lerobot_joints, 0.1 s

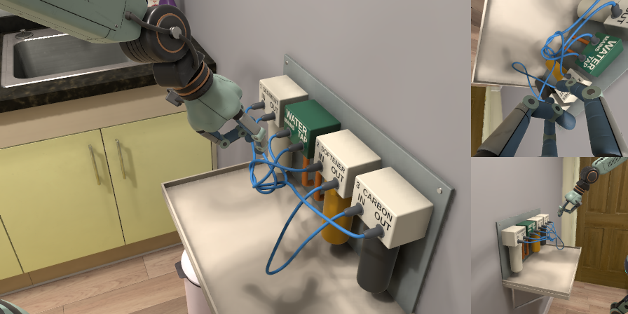R joints -21 -5 122 -23 26 32, 450 134 1131, 53 6 -84, 84 10 54, 31, tips 0 28 102, 19 10 146, -18 11 146. Torso joints 285. Camera 270 -487 1564, 20 79 -58, 97 -26 -2
{"j1.pos": -21.1, "j2.pos": -4.9, "j3.pos": 121.8, "j4.pos": -23.3, "j5.pos": 26.4, "j6.pos": 31.5, "grip.pos": 22, "thumb_x.pos": 0.0, "thumb_y.pos": 28.0, "thumb_z.pos": 101.9, "index_x.pos": 18.7, "index_y.pos": 10.3, "index_z.pos": 146.1, "middle_x.pos": -18.0, "middle_y.pos": 10.8, "middle_z.pos": 146.3, "t1.pos": 284.6}

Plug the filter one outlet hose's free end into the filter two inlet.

{"j1.pos": -21.1, "j2.pos": -4.8, "j3.pos": 121.7, "j4.pos": -23.2, "j5.pos": 26.5, "j6.pos": 31.5, "grip.pos": 21, "thumb_x.pos": 0.0, "thumb_y.pos": 22.4, "thumb_z.pos": 111.9, "index_x.pos": 18.7, "index_y.pos": 9.5, "index_z.pos": 145.3, "middle_x.pos": -18.7, "middle_y.pos": 10.1, "middle_z.pos": 145.8, "t1.pos": 284.6}
